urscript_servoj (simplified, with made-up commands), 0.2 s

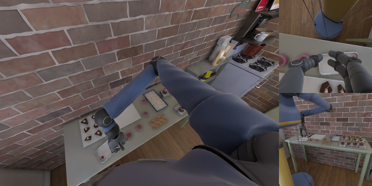R joints 77 3 -113 128 -77 -22 100, 331 89 100, -6 0 -100, -41 91 3, 14, tips 0 -19 177, 15 18 178, -15 17 178. Torso joints 921. Base. Camera 134 -18 883, 64 -13 -76, -19 -98 0
servoj([1.3458, 0.0587, -1.9663, 2.2392, -1.3520, -0.3793, 1.7462])
rq_move(232)
set_thumb([0.000, -0.019, 0.177])
set_index([0.015, 0.018, 0.178])
set_middle([-0.015, 0.017, 0.178])
set_torso([0.921])
set_base([0.000, 0.000, 0.0000])

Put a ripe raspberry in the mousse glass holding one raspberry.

servoj([1.3040, -0.0492, -1.9548, 2.1504, -1.3633, -0.3809, 1.8866])
rq_move(231)
set_middle([-0.015, 0.018, 0.179])
set_base([0.000, 0.000, 0.0001])
